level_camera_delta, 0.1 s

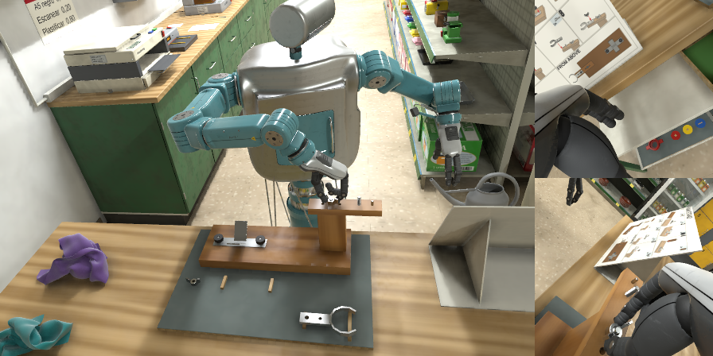R 75 608 743, -2 100 0, 97 2 -23, 5, tips 14 32 123, 16 61 125, 6 43 73. L 433 730 978, -1 99 13, -4 -13 99, 96, tips 15 12 123, 21 -106 124, 4 -106 125. Base. Camera 812, -8 58 81, 99 13 0

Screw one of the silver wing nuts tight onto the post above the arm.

R500499500500550499495t501507498i501491498m501500497 L500500500 B500500500
